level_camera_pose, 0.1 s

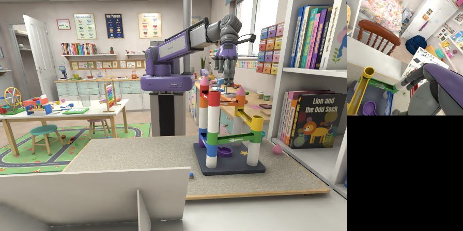R 203 80 668, -1 100 -1, -33 -1 -94, 50, tips 15 15 122, 24 80 123, 6 80 123, -8 31 78, -18 32 70. Base. Camera 415, -1 30 95, 100 2 0
R551520417499600499467499406050t500500500i500500500m500500500r500500500l500500500 B500500500

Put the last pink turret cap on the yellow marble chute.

R562527413500600499477499403050r500499499
